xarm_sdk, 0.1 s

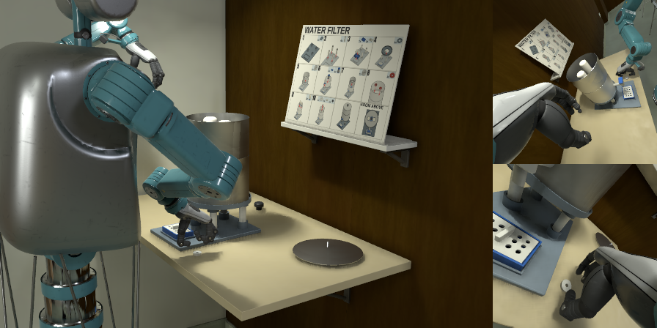R 372 62 23, -1 -1 -100, 98 -21 0, 22, tips 16 21 106, 17 72 107, 6 44 74. L 410 479 436, 0 0 -100, -64 76 0, 47, tips 16 -16 124, 24 -78 125, 6 -78 125. Base. Camera -333 -1284 618, 53 82 -23, 84 -54 1
right.set_servo_cartesian([371.5, 61.6, 23.1, -179.7, 0.5, 78.0])
right.set_gripper_position(195)
right.move_thumb(16.2, 21.0, 105.9)
right.move_index(16.7, 72.4, 107.5)
right.move_middle(5.9, 43.7, 73.9)
left.set_servo_cartesian([409.8, 479.2, 436.0, 179.9, 0.0, -139.9])
left.set_gripper_position(415)
left.move_thumb(15.7, -15.9, 124.4)
left.move_index(23.8, -77.5, 124.9)
left.move_middle(6.0, -78.1, 124.8)
base.move(0.0, 0.0, 0.0)

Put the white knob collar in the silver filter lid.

right.set_servo_cartesian([371.5, 62.7, 5.5, -179.8, 0.4, 78.0])
right.set_gripper_position(196)
right.move_thumb(16.2, 20.8, 106.0)
right.move_index(17.0, 72.2, 107.7)
right.move_middle(5.9, 43.7, 74.0)
left.set_servo_cartesian([409.8, 479.2, 436.1, 179.9, 0.0, -139.9])
left.set_gripper_position(413)
left.move_thumb(16.2, -15.7, 124.3)
left.move_index(23.8, -77.3, 124.9)
left.move_middle(5.8, -78.6, 124.7)
base.move(0.1, 0.2, 0.0)
